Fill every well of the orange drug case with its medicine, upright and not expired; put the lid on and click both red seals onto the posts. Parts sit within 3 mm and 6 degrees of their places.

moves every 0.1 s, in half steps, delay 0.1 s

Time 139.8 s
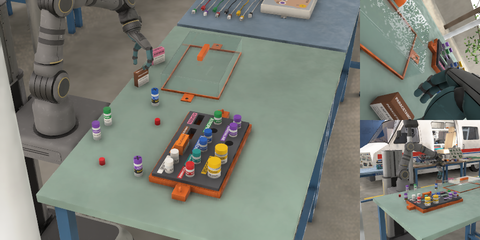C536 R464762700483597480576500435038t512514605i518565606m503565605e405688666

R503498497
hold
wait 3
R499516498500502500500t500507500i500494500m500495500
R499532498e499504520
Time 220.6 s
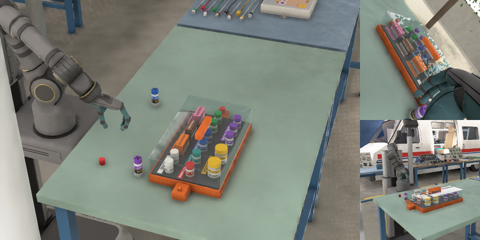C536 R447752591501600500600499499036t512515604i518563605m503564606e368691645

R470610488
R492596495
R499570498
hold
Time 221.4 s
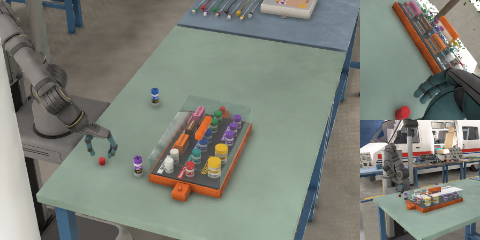C536 R441772589500600500600500499036t512515604i518563605m503564606e370690640

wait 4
R504500500
hold
hold
R502500499
hold
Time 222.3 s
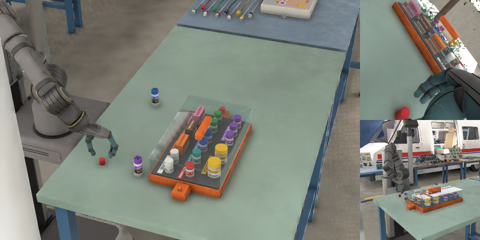C536 R441772589500600500600500499035t512515604i518563605m503564605e370690640

Rt500501500i500499500m500498499
R500510500t500504500i500495500m500494499
R500524500m500495500
R500536500t500504500i500495500m500496500
R499538498t500503500i500495500m500496500
R500528500t500503500i500495500m500495500
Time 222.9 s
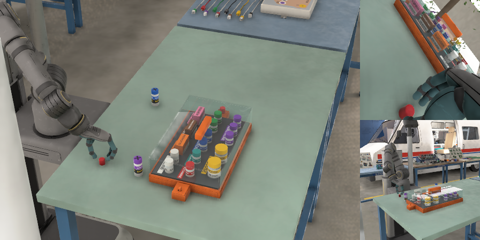C536 R441776589500600500600500499025t513519604i518557605m503558605e371690638

R500516500t500503500i500495500
Rt500503500i500495500m500496500
Rt500503500i500495500m500495500
Rt500504500i500495500
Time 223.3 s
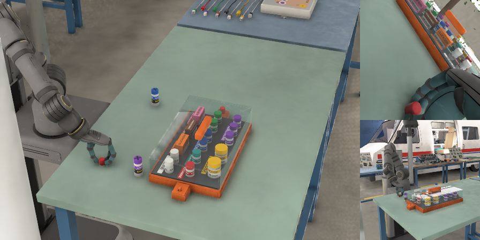C536 R441778589500600500600500499017t513523604i518551605m503553605e371690637

Rt500504500i500495500m500495500
Rt500499500i500499500m500495500
R501500497m500495500
Rt500502500i500497499m501500500
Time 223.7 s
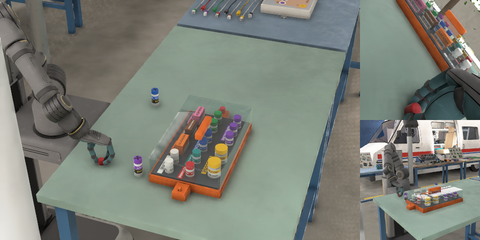C536 R441778589500600500600500499014t513522605i518549606m503548606e371690637

Rt501509498i499494498m501500499
R502500499t501511498i499493498
Rt501511497m500498499
R502492499i500493498m500497499
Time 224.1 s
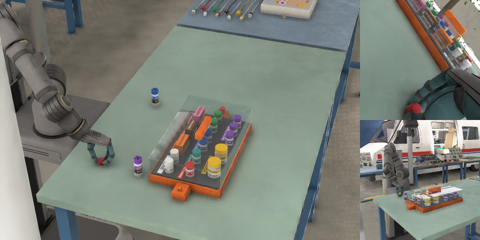C536 R441778589500600500600500499011t513524604i517548606m504549605e371690636

R502476499
R502450499
R502418499
R510392494
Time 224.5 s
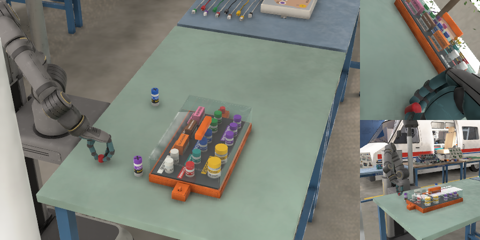C536 R441772589500600500600500499011t513525604i518548606m504549605e370690640

R529382480500506500500
R555390466502514499500t501511497i499492497m500496498
R585414448502522499500t501512497m500495498
R606442435500526500500t501513496i499491496
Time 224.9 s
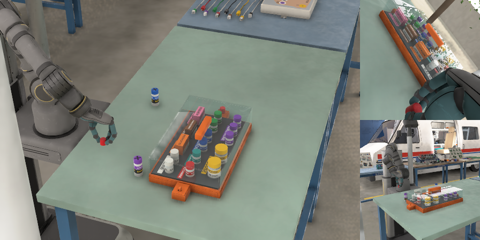C536 R447754584500600500600500494010t513525604i518547605m503548605e374688642

R619468426500530500500
R624486422500532500500
R627494418497534499500i499492497
R627498418496534500500
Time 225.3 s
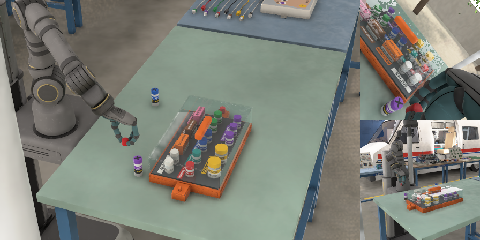C536 R466750573499600501597501477009t513525604i518547605m503548605e402685641

R626502417496534500500
R625512419497532499500
R623528420499532498500
R611550427499530498500
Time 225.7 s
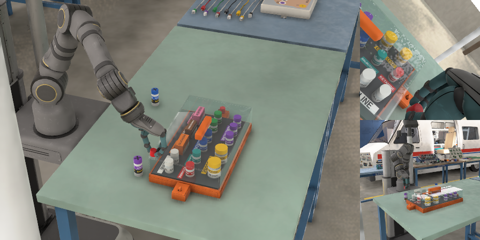C536 R486751560499600500592501460009t513526604i518546605m503549606e428694638

R589574442499524498500e587574460
R559586458499516498500e564560471
R531580475499510498500e538540483
R512562487
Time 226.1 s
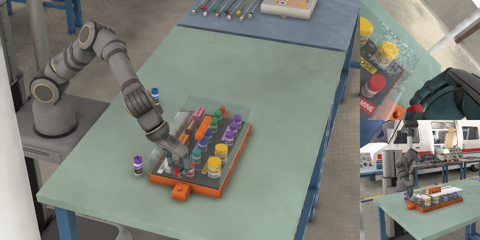C536 R498763553499600500587501451009t513526604i518546605m503549606e440705633

R502536495t501508498i500495498
hold
hold
hold
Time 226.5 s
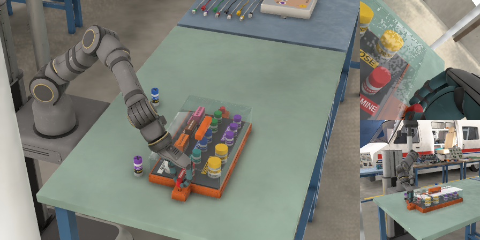C536 R499767552500600500586500450009t513525604i518546605m503548605e441706632

hold
hold
hold
hold
R497500499
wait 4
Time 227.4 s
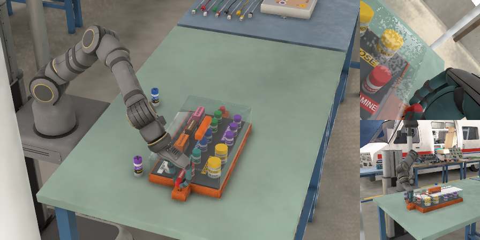C536 R498767552500600500586500450009t513525604i518546605m503548605e441706632

R503502501
R503506503
R506510504
R503514503
R502514499
R500514500
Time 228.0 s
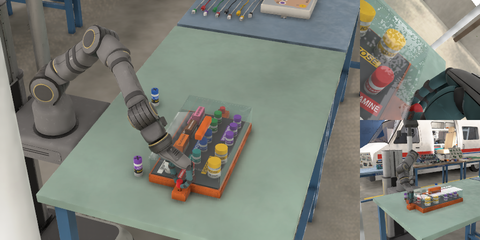C536 R499769553500600500587500450009t513525604i518546605m503548605e441706632

R499514498
R500516500
R500514500
hold
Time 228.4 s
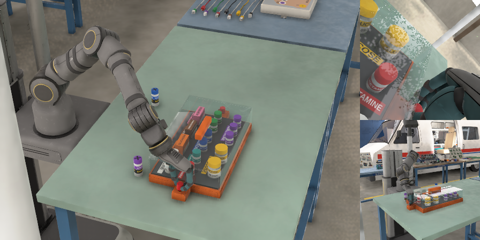C536 R499771553500600500587500450009t513525604i518546605m503548605e442706632

hold
hold
Rt499506499i499497499m500496498
Rt500502500i500499500m500499500
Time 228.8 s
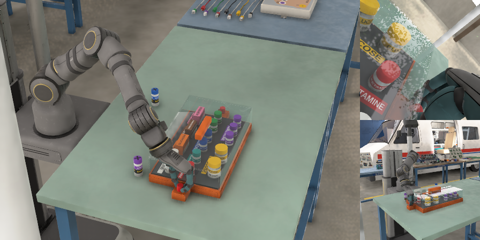C536 R499772553500600500586500450009t513525604i518546605m503548605e442707632

Rt500499500i500501500m500501500
Ri500501500m500502500
Rt500498500i500502500m500502500
R499498498t500498500i500503500m500503500
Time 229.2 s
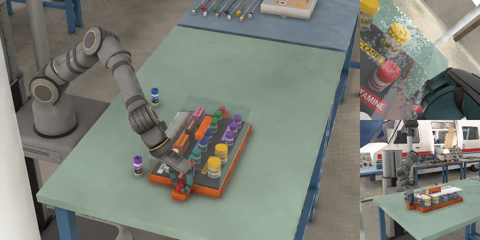C536 R499772553500600500586500450013t513523604i518548605m503550605e442707632

R499488498t500496500i500507500m500506500
R497478499t500497500i500507500m500506500
R497470497t500499500i500506500
R495472498t500501500
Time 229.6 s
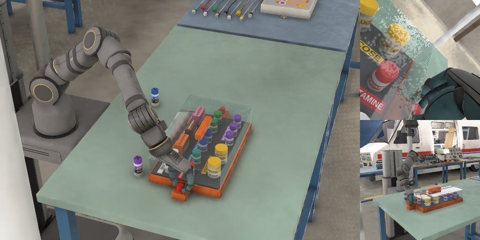C536 R499770553500600500586500450022t513520604i518554605m503555605e441706632

R495480498
hold
hold
hold
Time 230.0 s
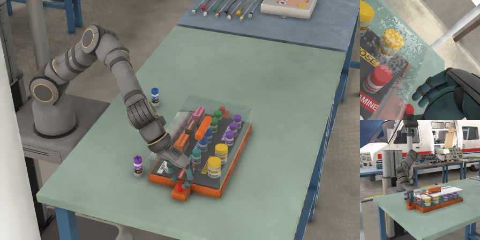C536 R498767552500600500587500450023t513521604i518556605m503557606e441705632

hold
Rt500506500i499496500m500494500
R502502499
Ri500495500m500494500
R502504499t500505500i500495500m500494500
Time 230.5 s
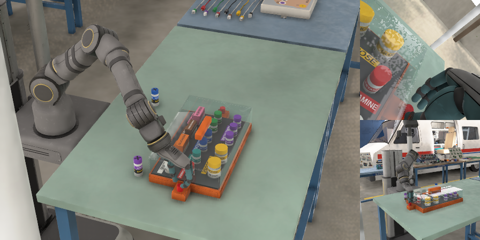C536 R498768552500600500587500450013t513526605i518553605m503551606e441705632

R500504500t500504500i500495500m500494500
R500504500t499504500i500495500m500494500
R500504500t499505500i500495500m501494499
R500506500t500505500i500495500
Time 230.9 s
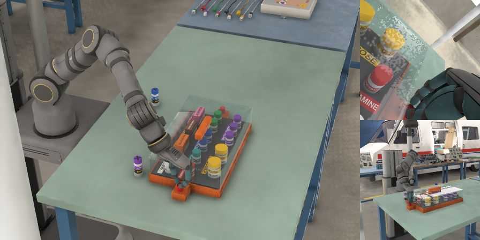C536 R498768552500600500586500450002t513531605i518547605m503544606e441705632

R500510500t500505500i500495500
R499514498t500502500i500498500
R499518498t501507497i499495497m500499499
R499524498t501509496i499495497
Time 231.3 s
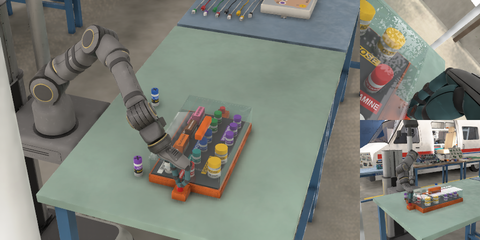C536 R498769552500600500586500450000t512533605i518545606m504541604e441705632

R500528500t501510496i499494497m500499500
R500532500t502511496i500492497m500499500
hold
R499530498t502513495i499491496m500498499
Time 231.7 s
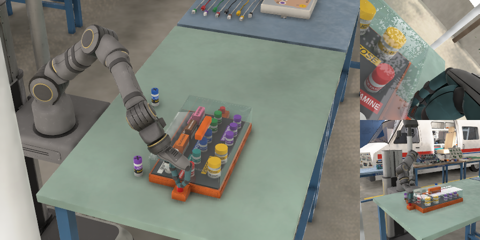C536 R498769552501600499586499450000t512533604i518546606m504540603e441705632

R499518498
R499506498t502515495i499489496m500498500
R499496498t503515494i499488495
R499488498t503516493i499487495m500497499
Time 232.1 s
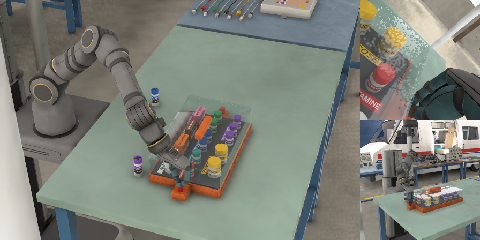C536 R498769553500600500587500450000t512534604i518546606m504540603e441705632

R499486498t502517493
Rt503518492i499486494
Rm500496498
Rt502515493i498488494
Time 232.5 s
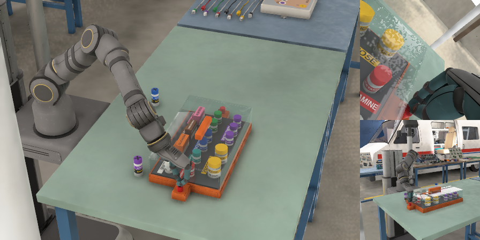C536 R498767552500600500586500450000t513539602i519543605m503540604e440705632

Rt502515493i497488494
Rt503516492i498487494m501496498
R500488500t503511495i502490496m500500499
R500470500t501487504i503507502m499519505e500498506
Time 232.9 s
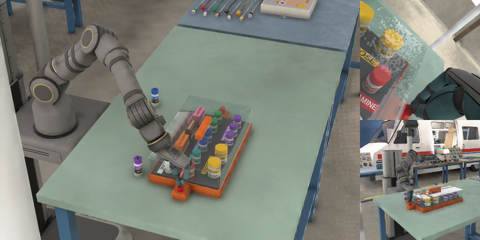C536 R498767552500600500586500450000t512539602i514545605m504539604e440705632

R502440499t500460504i502533502m498541504
R502408499t500450501i501542499m499543503
R499380503i501536497m501530499
R491362505i501518496m502517496
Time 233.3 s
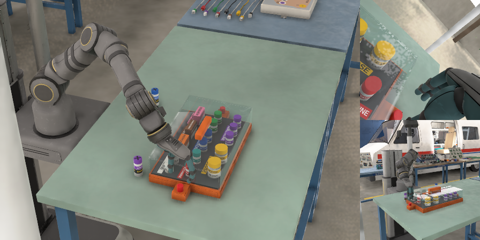C536 R498755553500600500587500450072t512497605i518582607m502581608e439703633

R474364521
R452378542i500503499m501505498e453454540
R432406563e434440562
R419440579e411434575
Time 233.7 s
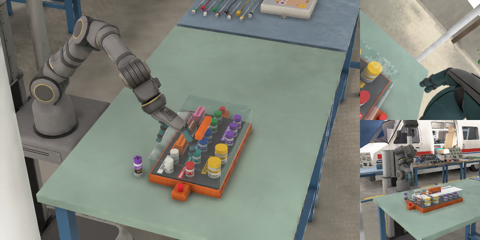C536 R493735558500600499586500450081t512490603i518589604m504589605e432697637

R420470576e399440567
R432492563e406454550
R452502542
hold
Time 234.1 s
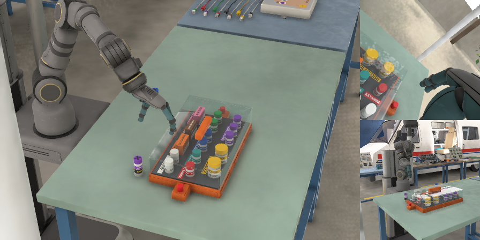C536 R481731568500600500586499450081t512489603i518589604m504590605e418688646

hold
hold
hold
hold
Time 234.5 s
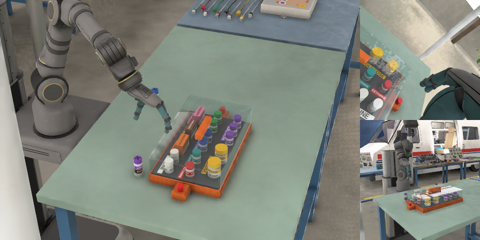C536 R480731570500600500586500450081t512489603i518589604m504590605e415688647

hold
hold
hold
hold
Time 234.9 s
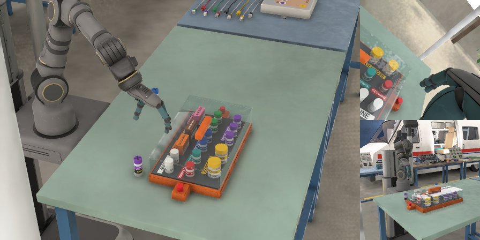C536 R480731570500600500586500450081t512489603i518589604m504590605e415688647

hold
hold
hold
hold
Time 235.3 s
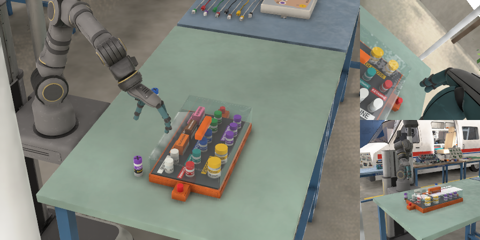C536 R480731570500600500586500450081t512489603i518589604m504590605e415688647

done
